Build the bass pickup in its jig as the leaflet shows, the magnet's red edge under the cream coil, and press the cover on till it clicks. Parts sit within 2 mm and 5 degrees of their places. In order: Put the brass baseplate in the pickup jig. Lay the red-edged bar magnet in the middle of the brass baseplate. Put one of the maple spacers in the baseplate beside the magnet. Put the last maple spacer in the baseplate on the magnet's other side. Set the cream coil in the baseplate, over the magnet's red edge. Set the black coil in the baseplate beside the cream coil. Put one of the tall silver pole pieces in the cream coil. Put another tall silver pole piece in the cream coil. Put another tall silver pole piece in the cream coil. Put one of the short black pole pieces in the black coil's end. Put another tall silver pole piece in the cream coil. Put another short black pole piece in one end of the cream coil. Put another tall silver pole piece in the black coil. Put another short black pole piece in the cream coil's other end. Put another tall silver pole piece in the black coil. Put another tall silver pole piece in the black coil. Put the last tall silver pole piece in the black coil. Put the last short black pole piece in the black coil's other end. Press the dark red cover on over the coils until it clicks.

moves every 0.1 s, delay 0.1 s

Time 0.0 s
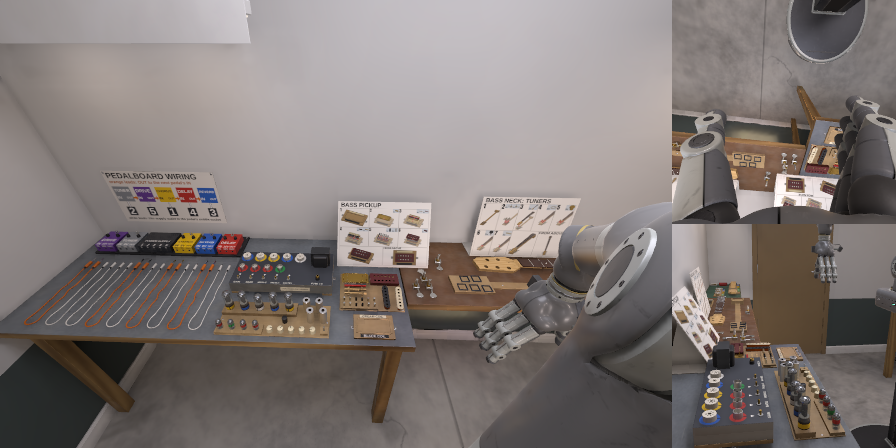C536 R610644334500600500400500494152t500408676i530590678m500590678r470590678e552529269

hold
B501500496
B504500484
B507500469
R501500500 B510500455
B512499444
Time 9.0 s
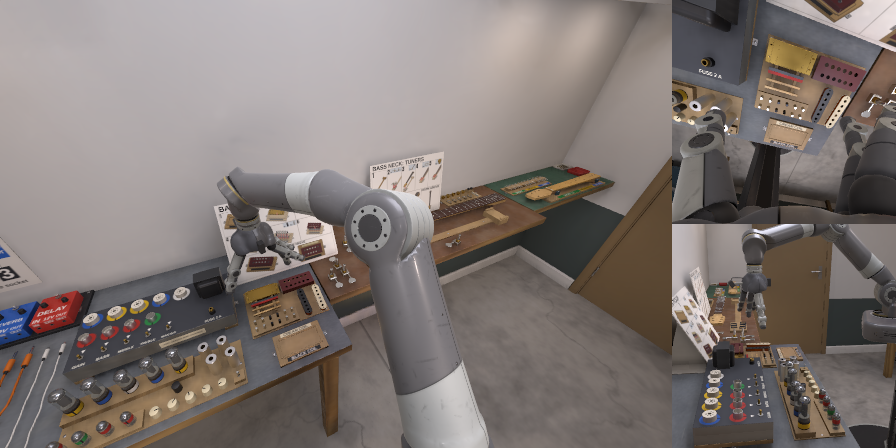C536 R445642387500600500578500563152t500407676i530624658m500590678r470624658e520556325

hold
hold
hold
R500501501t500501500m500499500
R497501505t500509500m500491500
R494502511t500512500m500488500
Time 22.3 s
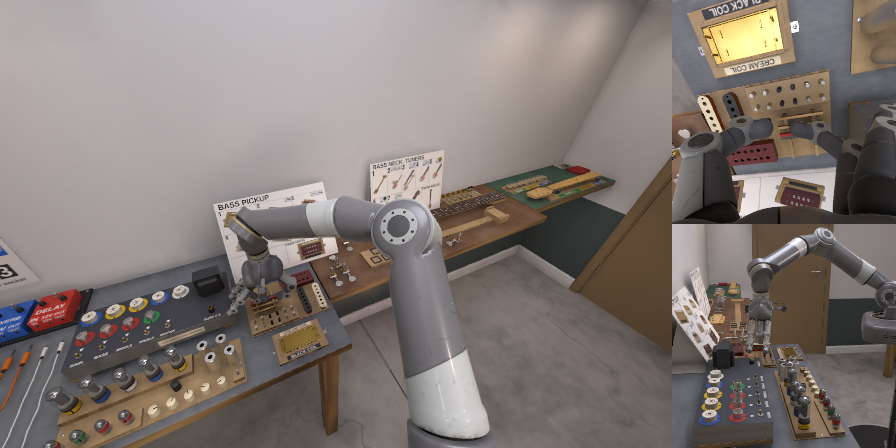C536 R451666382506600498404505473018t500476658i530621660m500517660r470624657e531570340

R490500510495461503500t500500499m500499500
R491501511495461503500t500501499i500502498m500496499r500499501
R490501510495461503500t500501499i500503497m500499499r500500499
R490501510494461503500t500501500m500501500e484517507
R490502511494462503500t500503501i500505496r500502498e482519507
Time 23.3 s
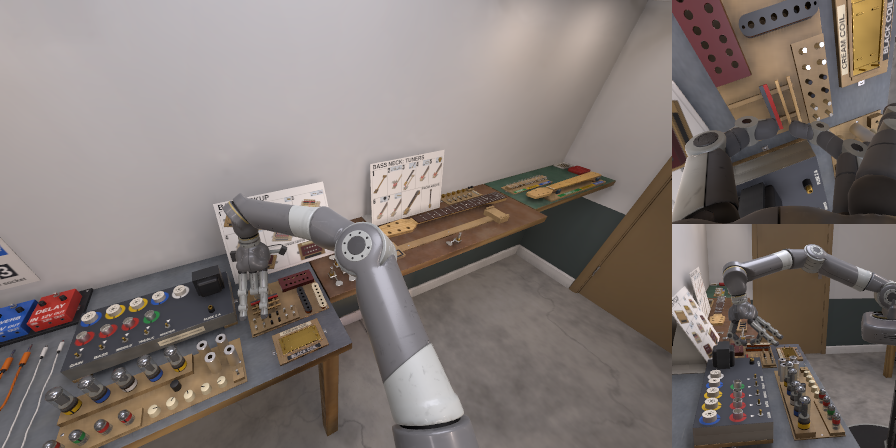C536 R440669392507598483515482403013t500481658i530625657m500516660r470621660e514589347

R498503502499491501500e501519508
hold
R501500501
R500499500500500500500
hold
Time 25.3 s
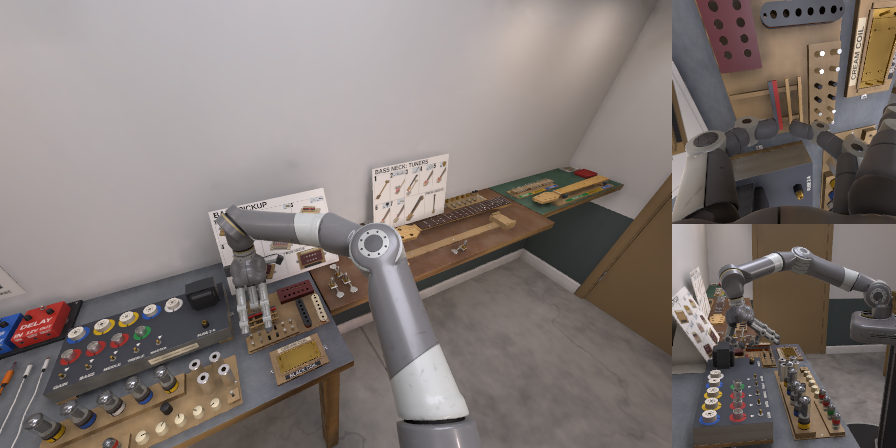C536 R440670379508598483527481405013t500481658i530625657m500516660r470625657e523589350

R500500489 B511500500
R501500491 B509500500
R501499492 B508500501
R500500494 B505500501
R499500497 B503500501
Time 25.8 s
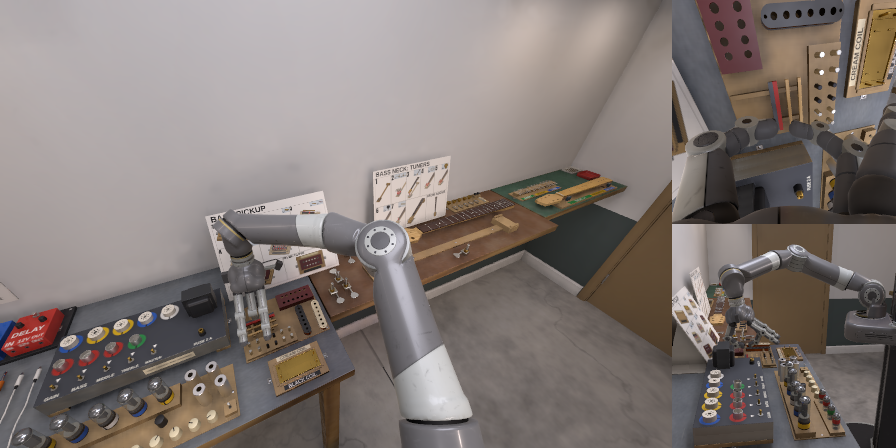C536 R440670374508598483527481405013t500481658i530625657m500516660r470625657e525588349

hold
hold
R501500500
hold
hold
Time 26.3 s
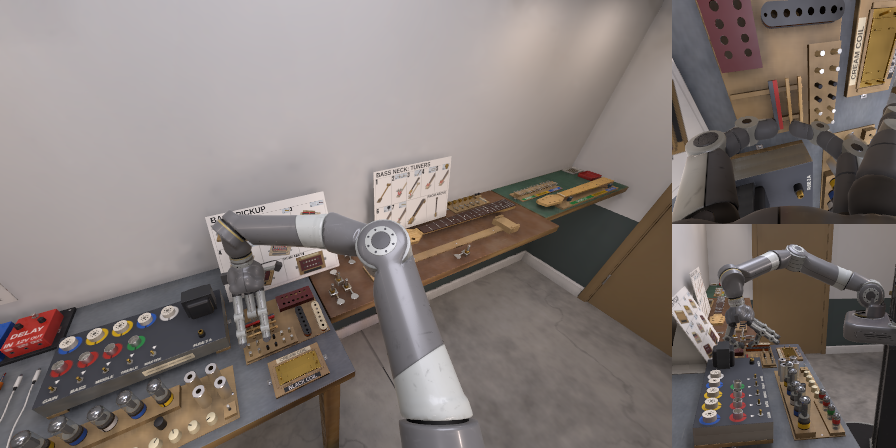C536 R440670373508598483527481405013t500481658i530625657m500516660r470625657e526587349

R500505501499498500500
R501510501499496500500
R501515502498492501500
R501517502496488501500
R500515502497491500500
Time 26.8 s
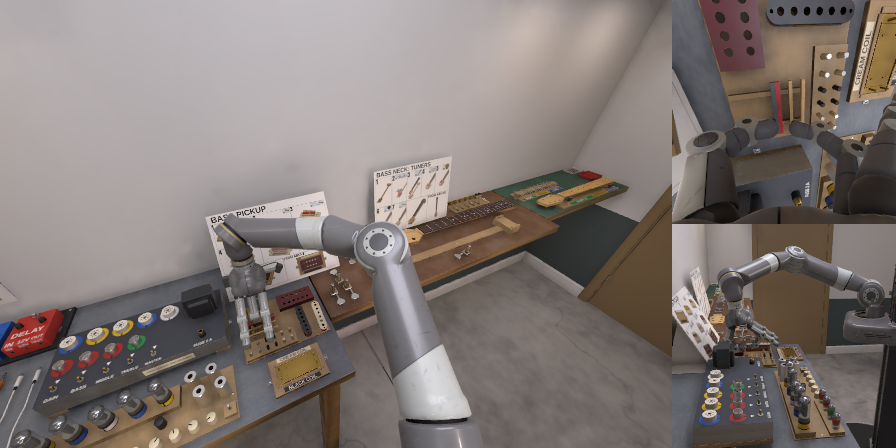C536 R441674374509598481533479408013t500481658i530625657m500516660r470625657e525590350

R500510501499496500500
R500505500
hold
hold
hold
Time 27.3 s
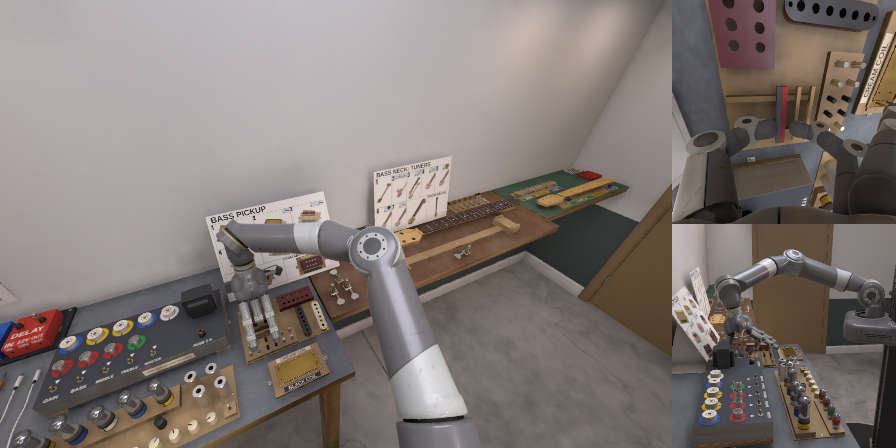C536 R440679374510597479541477412013t500481658i530625657m500516660r470625657e523593350

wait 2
R500503500
R501506500
R501507500
R500506500
R500505500
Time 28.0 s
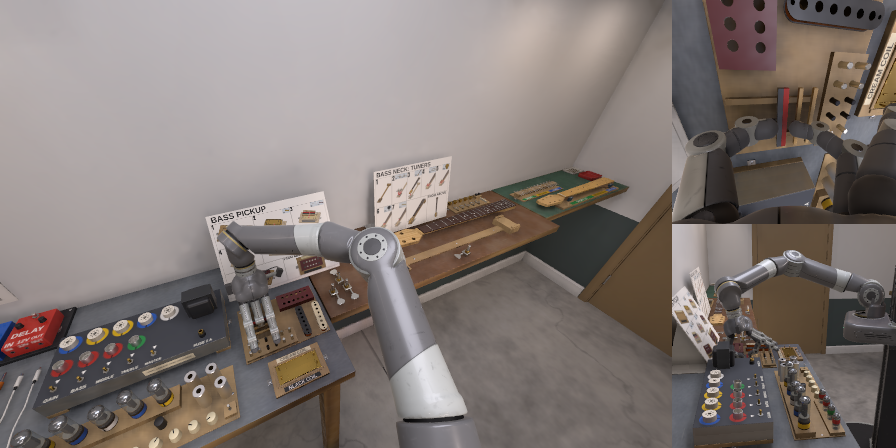C536 R441681374510597479541477412013t500481658i530625657m500516660r470625657e523594351

R500504500
hold
R500501500
hold
hold
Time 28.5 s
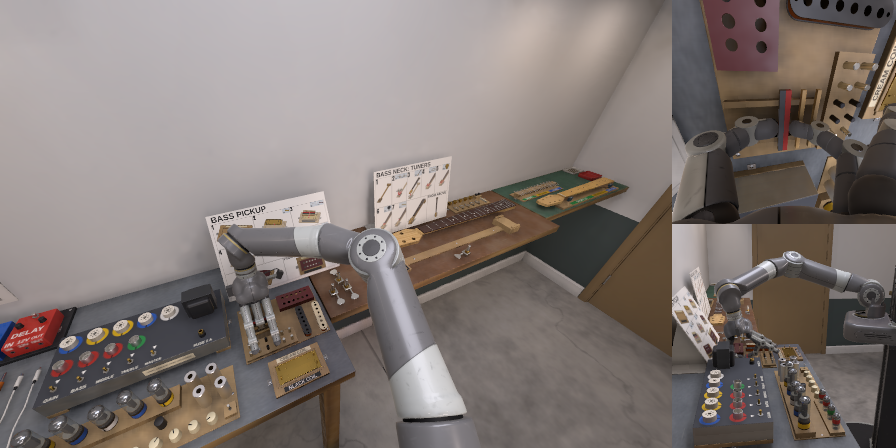C536 R441683374510597479541477412013t500481658i530625657m500516660r470625657e522595351

Rt500504500m500496500
Rt500505500
Rm500496500
Rt500501500m500499500
Rt500500499i500499501m500497498r500499501
Rt500502498i500495504m500494496r500495504
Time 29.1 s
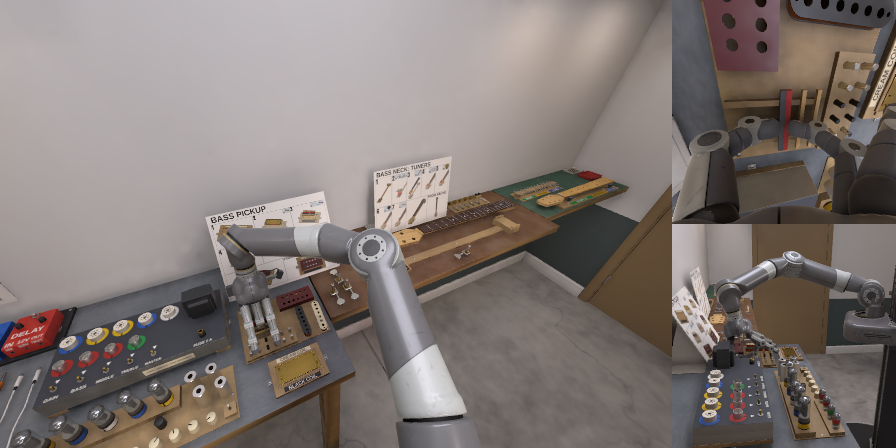C536 R441683374510597479541477412007t500484658i530625657m500514660r470625657e522595351

Rt500503498i500493506m500492496r500493506
Rt500504498i500493506r500493506
R501499500i500492506r500492506
R501494500i500492506m500492496r500492506
R501488499500501500500i500492506r500492506e503498500
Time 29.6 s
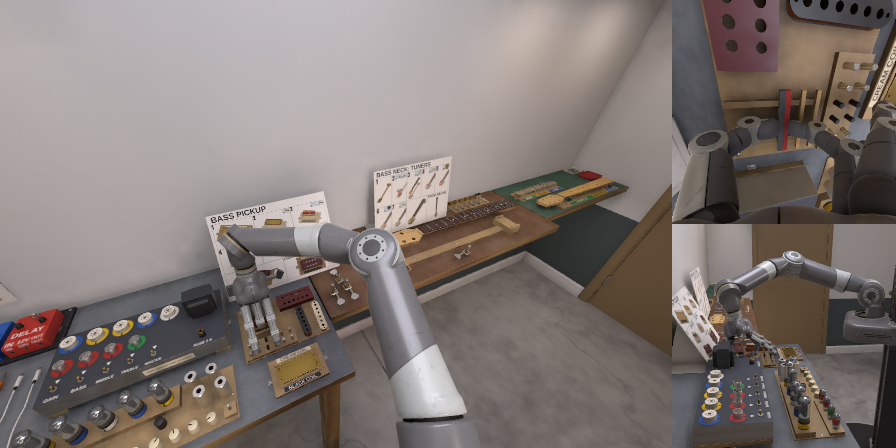C536 R441682374510597479541477412007t500483658i530614666m500514660r470614666e523594351

R506485493500507500500i500492505r500492505e514494500
R513487488499516501500i500492505r500492505
R517490485499526501500
R517494484499535501500i500494503r500494503e538485496
R516497484499540501500e534471488
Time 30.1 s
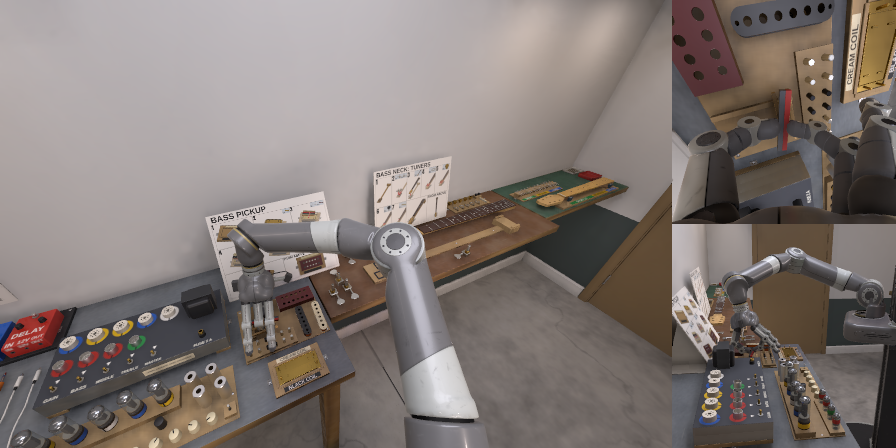C536 R447676368500597477505477403007t500483658i530603673m500513660r470604672e537589350

R516498484498542501500i500496502r500495502e527459480
R516498485498542501500t500505497i500496502m500492496r500495502e520454474
R515498487498541501500e519459473
R514498487498541501500i500497501r500496502
R514498487498542501500
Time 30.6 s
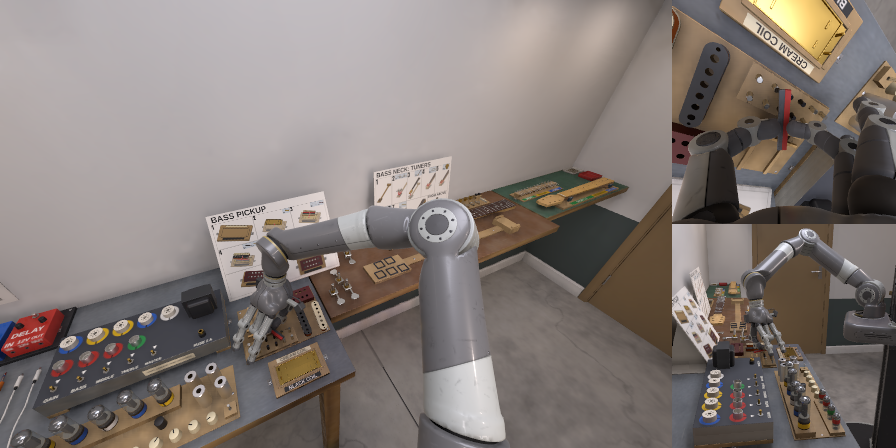C536 R455676360482597482433475430007t500483658i530597675m500513660r470596675e550567337

R513498487498542501500i500497501
R513499486498543501500
R513499486497543501500
R513498486497543501500
R513498485497543500500
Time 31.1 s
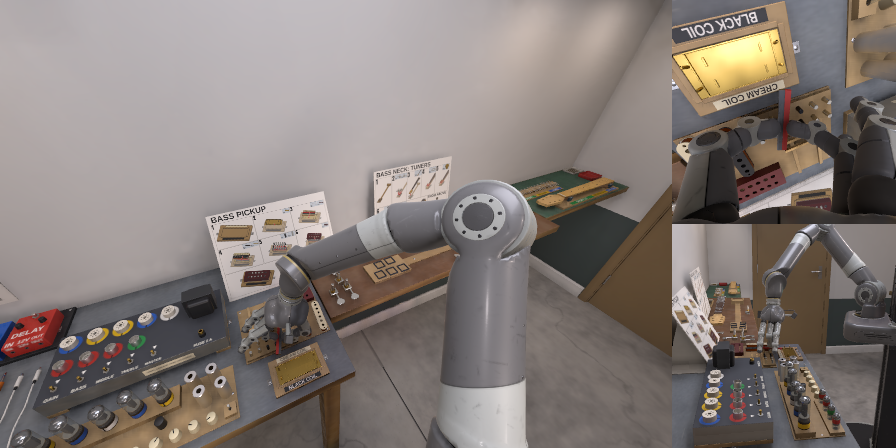C536 R462675353472596499404472504007t500483658i530595676m500513660r470594677e552549319

R513499484497543500500
R513499484497543500500
R514498484497542499500
R515499483497539499500
R515500483497535500500
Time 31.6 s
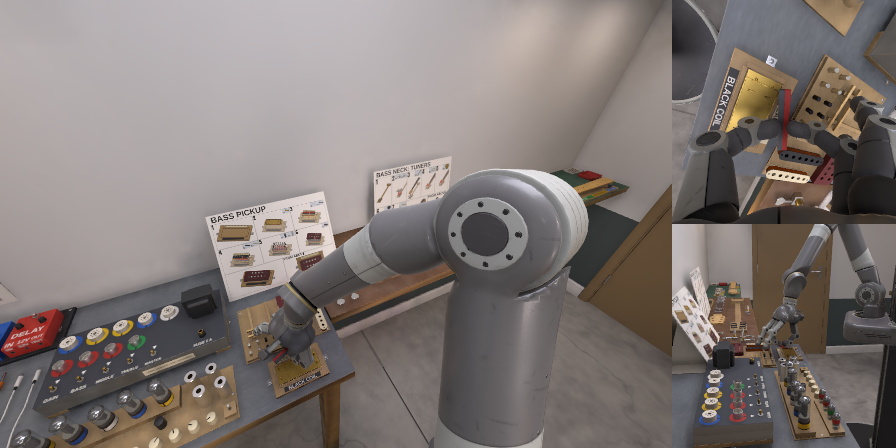C536 R469674345477596513432474569007t500483658i530595676m500513660r470594677e541536299

R514504485498526500500
R511510488499515499500
R507513492499507499500
R503511497
R500507499
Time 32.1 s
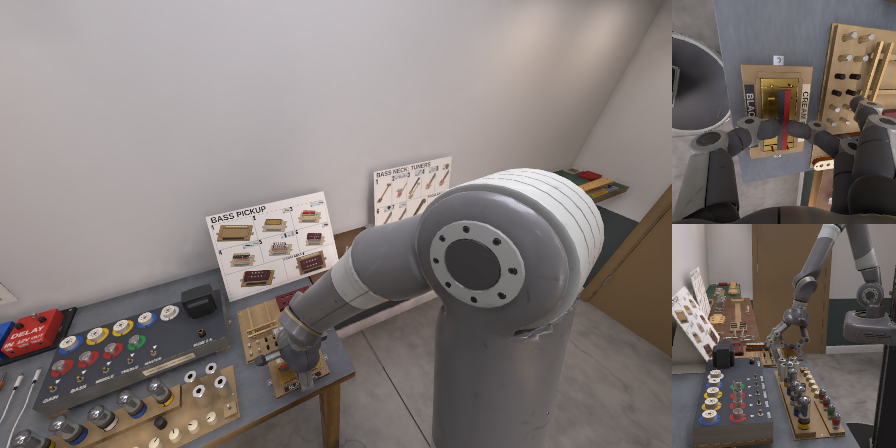C536 R475679339483597518461477589007t500483658i530595676m500513660r470594677e533533289

hold
R500500500
hold
hold
hold
hold
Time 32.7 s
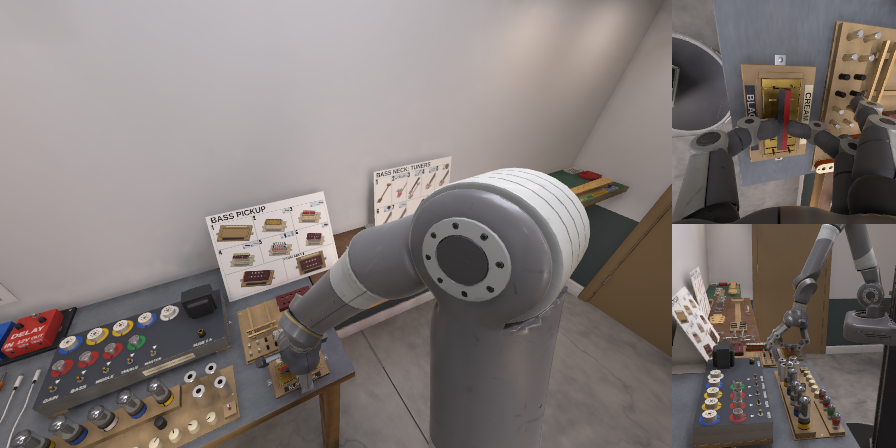C536 R475680339483597518460477589007t500483658i530595676m500513660r470594677e532533291

R500501500
R501503501
R501504501
R501503501499499499500
R502502501
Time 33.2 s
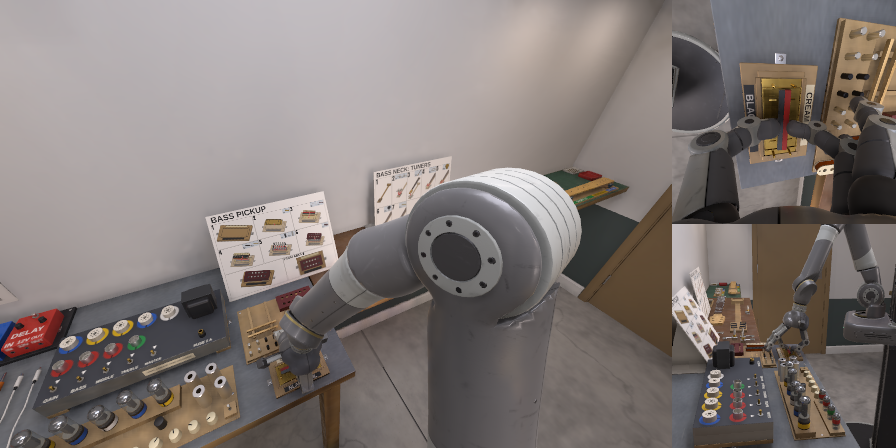C536 R475681339483597517460477589007t500483658i530595676m500513660r470594677e532534292

R503501502500500500500
hold
hold
hold
R501501500t500503499m500496498
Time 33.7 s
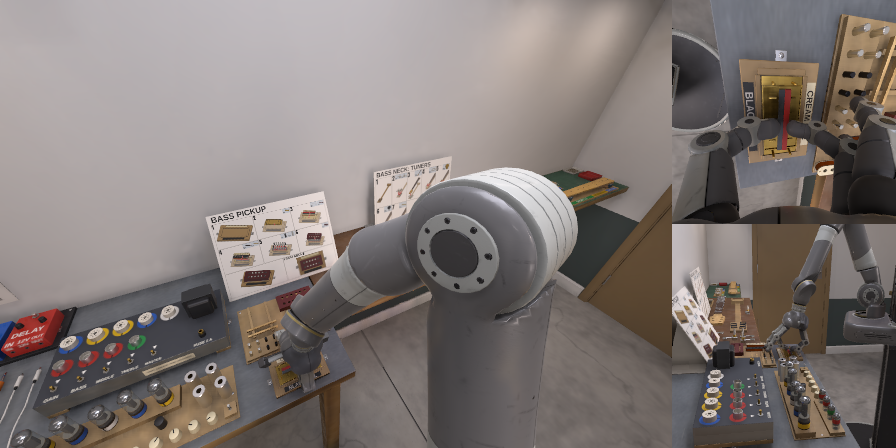C536 R476682339483597517459478589007t500483658i530595676m500513660r470594677e532534293

Rt500501500m500499500
R500500500t500498500m500502500
Rt500497500m500503500
hold
Ri500510495m500502500r500510495
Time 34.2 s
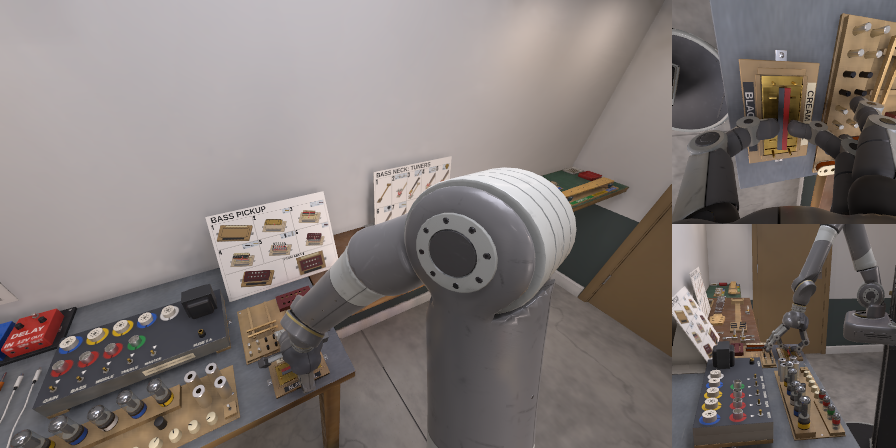C536 R476682339484597517459478589010t500482658i530595676m500515660r470594677e532534293

hold
hold
R500499500501500498500
R500498500502500494500
R499498500501500493500i500506496r500506496
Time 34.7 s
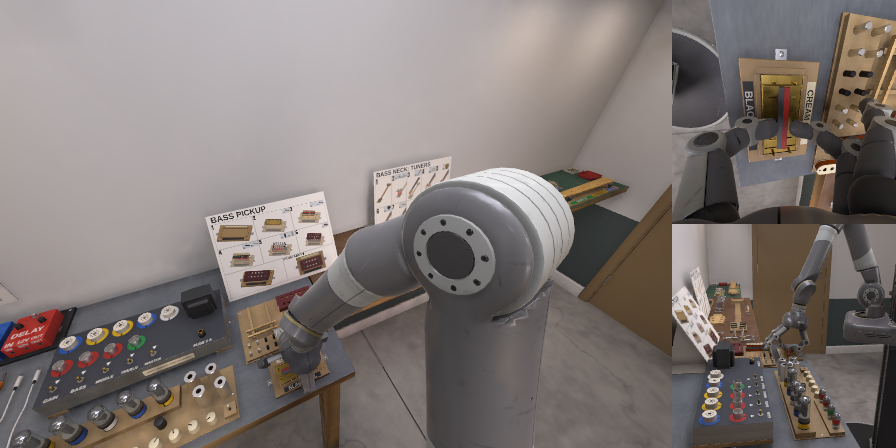C536 R476682339486597518459478588012t500481658i530604672m500516660r470604672e531534292

R499499501499500495500i500513492r500513491
R500501501497501497500i500514491r500515490
R500502500496500498500i500513491r500512491
R500502499496500498500i500508493r500508493
R500501499496500498500r500505496
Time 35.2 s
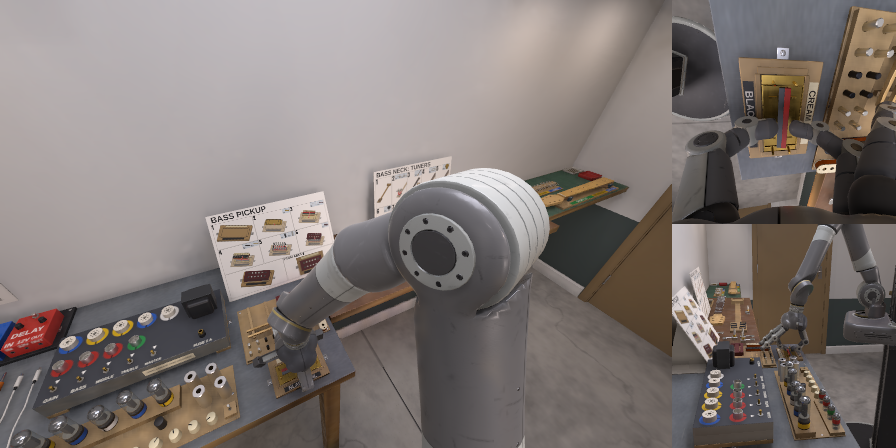C536 R476682340493599514457484589013t500481658i530621660m500516660r470620661e529535294

R501501498496500499500i500504496r500504497
R502501498497500499500i500505496
R502500498498500499500
R501499497i500504496r500501499
hold
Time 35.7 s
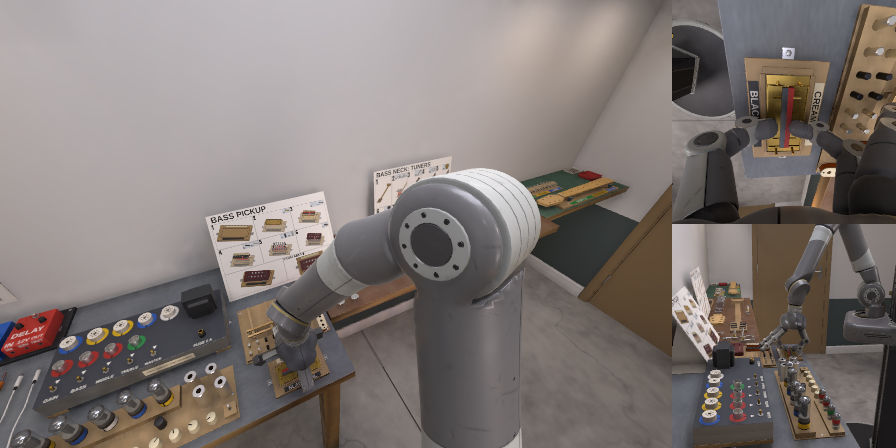C536 R476682338496600509457490590013t500481658i530624658m500516660r470623659e529536297

Ri500501499
hold
hold
R500494500
R500487500499498500500
R500481501499489500500
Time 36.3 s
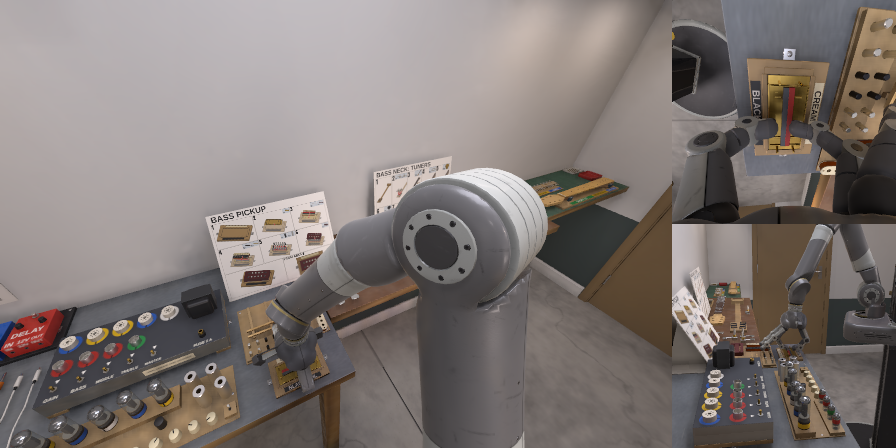C536 R476679338496600508456491589013t500481658i530625657m500516660r470623658e531535295

R498480503499478499500e513497493
R494483507499468499500e514501504
R490488511498461500500
R488493512498457500500
R487496513498455500500
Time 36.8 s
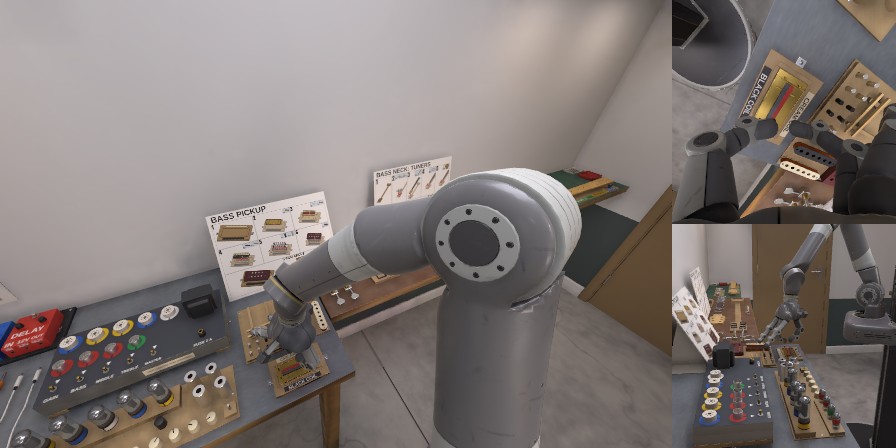C536 R473671341493600503416493553013t500481658i530625657m500516660r470623658e536535296

R488498512498454501500
R488500512498454501500
R488500512498454501500
R488500512498454501500
R489500512498455502500
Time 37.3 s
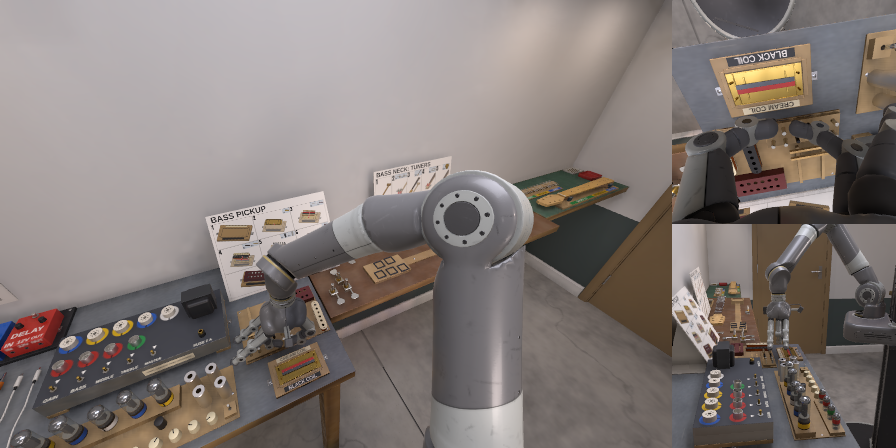C536 R465670348494600492409491459013t500481658i530625657m500516660r470623658e543547317

R488501511498454502500
R487501511498454502500e498525529
R487500512498454502500e495524526
R487500512498455502500e490522522
R487500512498455502500
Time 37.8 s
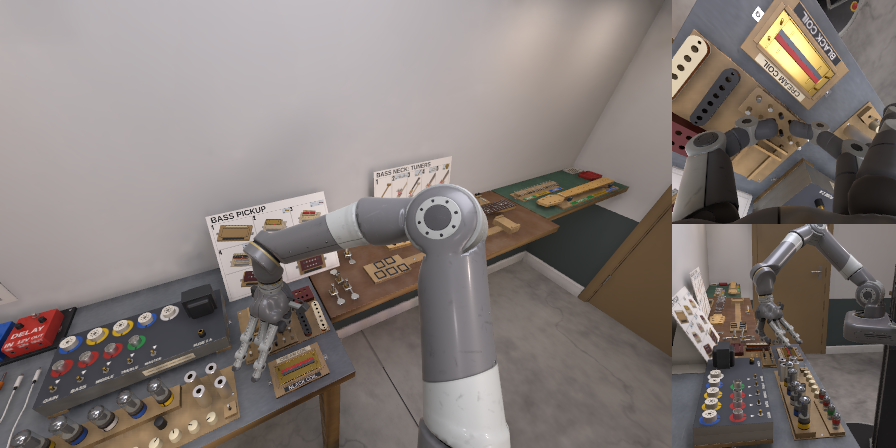C536 R458671355501599485476485404013t500481658i530625657m500516660r470623658e541560332

R485501514498455502500
R483501516498458503500
R477501520498469502500
R473503525499482501500
R477511521500492501500
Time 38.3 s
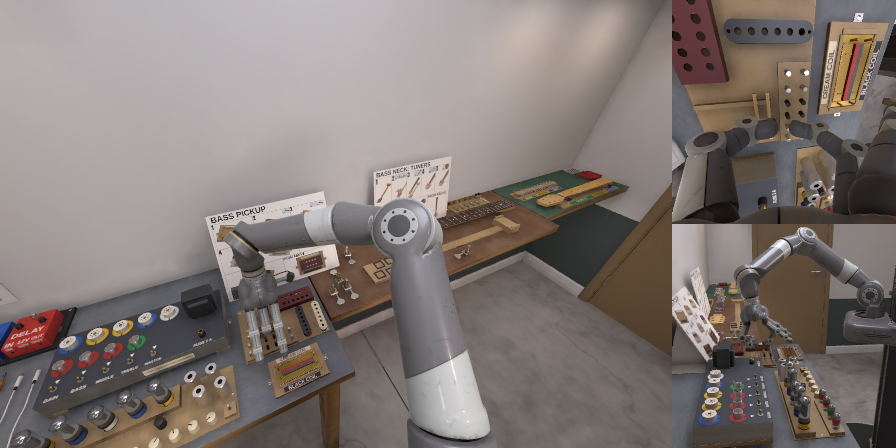C536 R449671364507598483538481410013t500481658i530625657m500516660r470623658e531569339

R485518514
R493517507501500500500
R497512502
R500507500
hold
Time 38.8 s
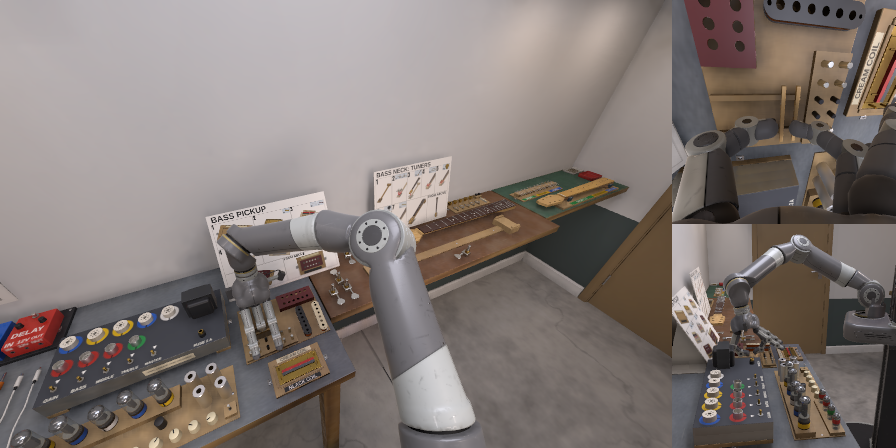C536 R443679369508598483542481411013t500481658i530625657m500516660r470623658e523577343

hold
hold
hold
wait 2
R500503500
R500506500
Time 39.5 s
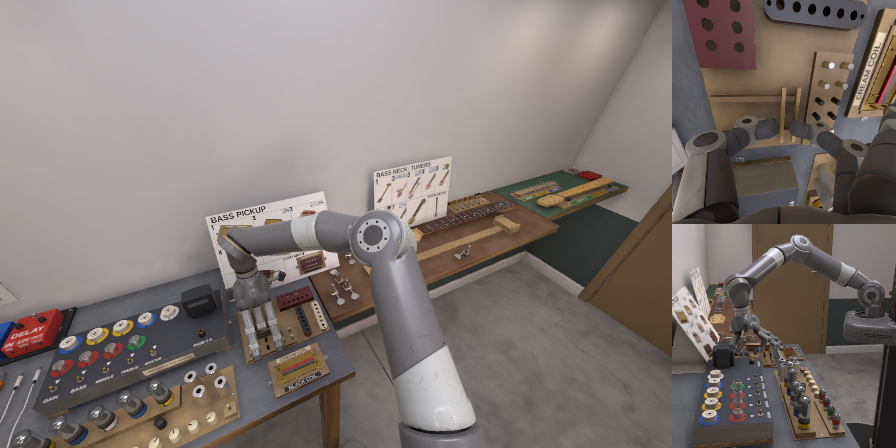C536 R443679369508598484542482411013t500481658i530625657m500516660r470623658e523578343

R500507501e501507504
R500506501
R500505500
R499504499
hold
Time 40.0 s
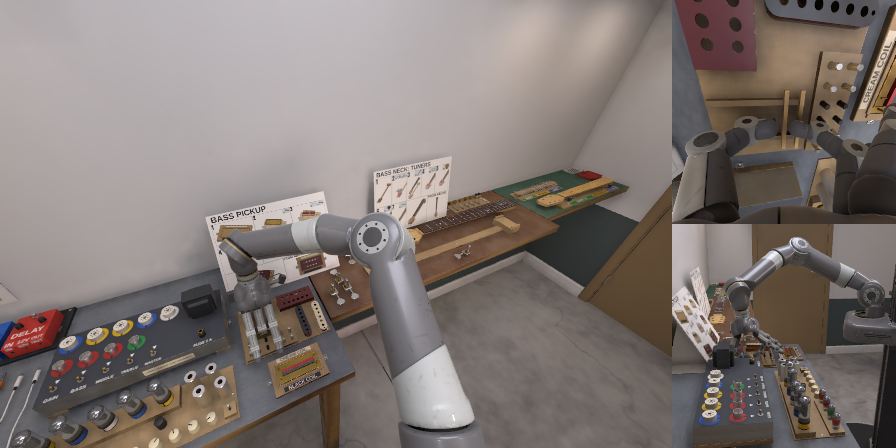C536 R443683369508598484542482411013t500481658i530625657m500516660r470623658e523580345

hold
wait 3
Rt500505500m500495500
hold
Rt500505500m500495500
Rt500504500m500495500
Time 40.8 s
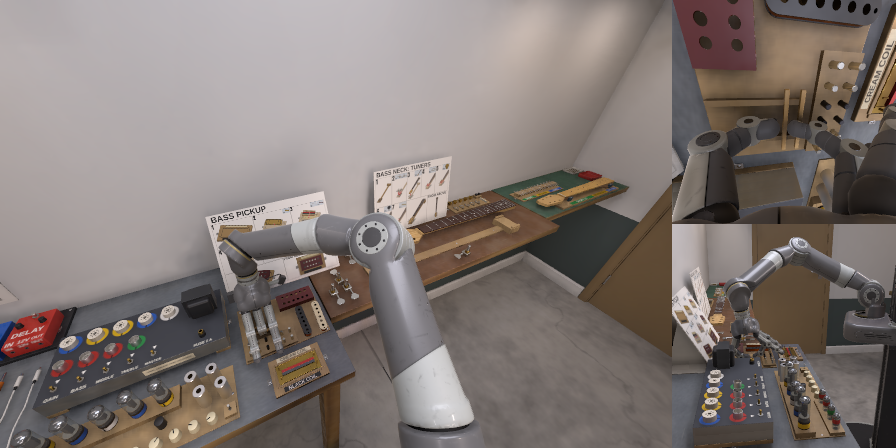C536 R443683369508598484542482411005t500484658i530625657m500513660r470623658e523580345

Rt500504500m500495500
Rt500504500m500496500
Rt500504500
Rt500501499i500499501m500497498r500501499
Rt500502497i500494505m500494496r500498502
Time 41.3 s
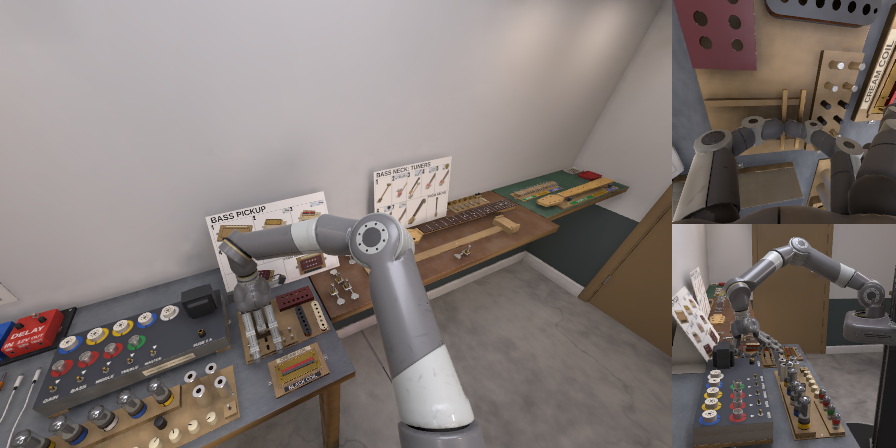C536 R443683369508598484542482411000t500488659i530625657m500509661r470623658e523580345

Ri500493506m500493495r500493506
R501497500t500504497i500493506m500493496r500491507
R501490500i500492506r500490507
R507485494t500504498i500492506r500493505
R519484483i500492506r500492505
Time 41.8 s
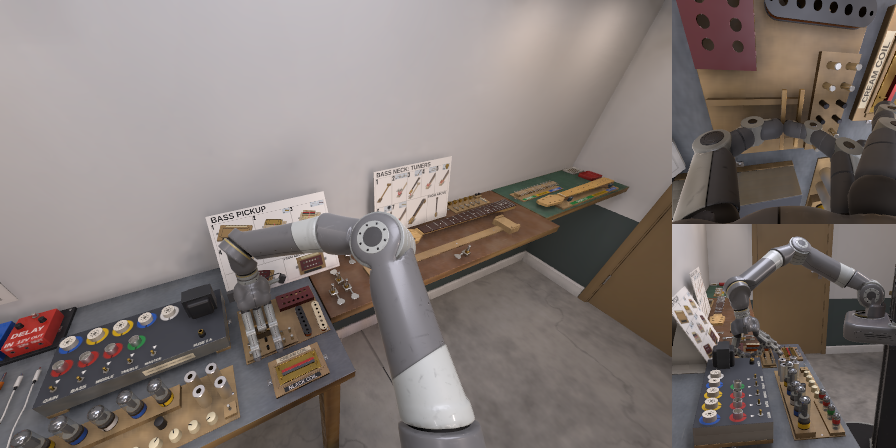C536 R443681369508598484542482411000t500487658i530617664m500508660r470613666e523579344

R530487473499500501500i500492505r500492505
R539492465499500502500i500492505r500493504
R542495463499500502500i500494504r500494503e545477485
R541496463498500502500i500494504r500495503
R535501469i500496502r500495503
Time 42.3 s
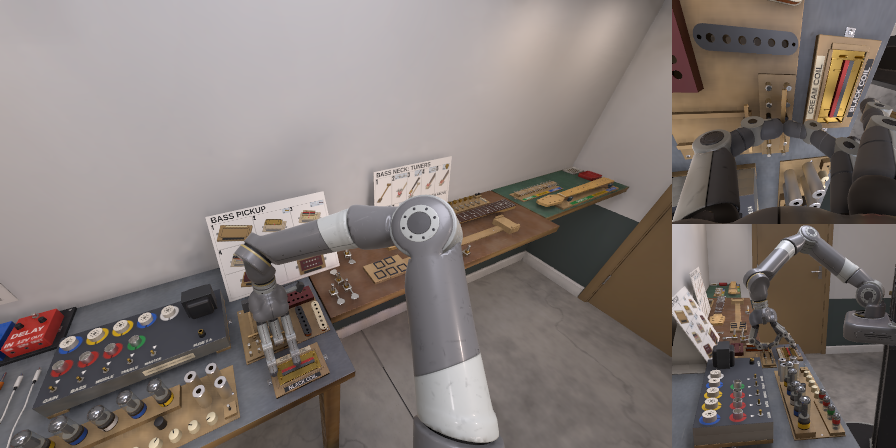C536 R460675354505599484543483411000t500487658i530605672m500508660r470603673e542566337

R527508476i500499500r500495502
R516512485498500500500r500498501
R506512494i500498501r500499500
R501510499i500496502r500498501
R500505500500500500500
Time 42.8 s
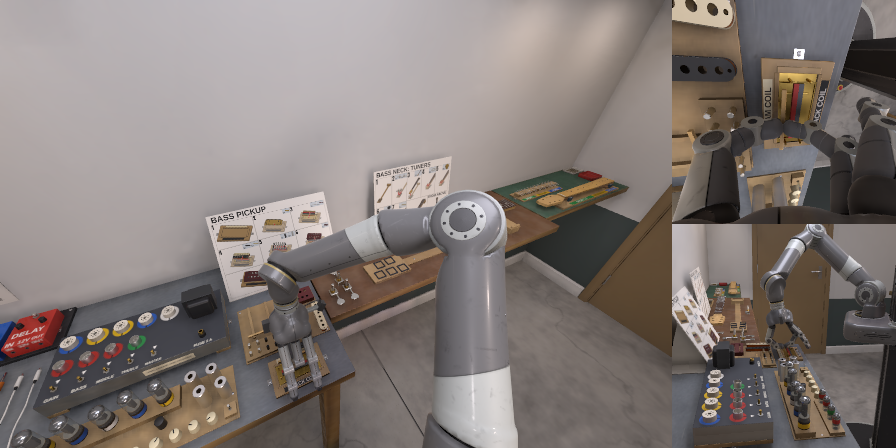C536 R472680343504598482543482412000t500487658i530601674m500508660r470597675e552563334

hold
hold
Ri500498501r500499500
hold
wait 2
R500501500
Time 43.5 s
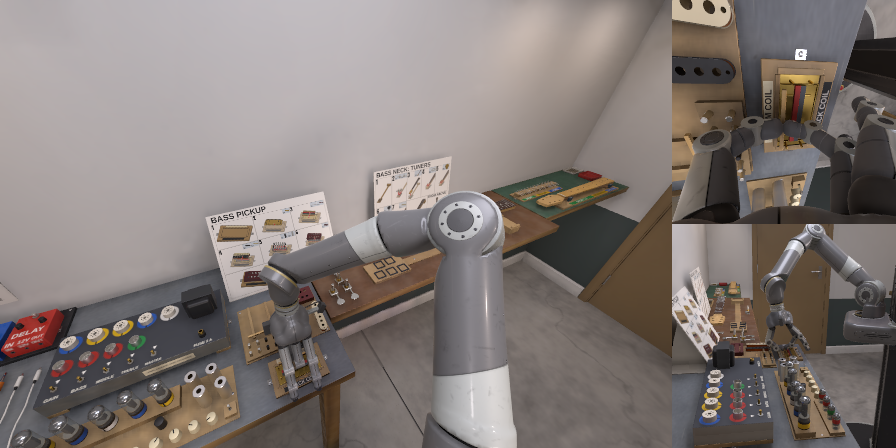C536 R472680343504598482543482411000t500487658i530597676m500508660r470594676e552563334

R500503500
R500504499500500499500
R501504499
R501502501
R502501503
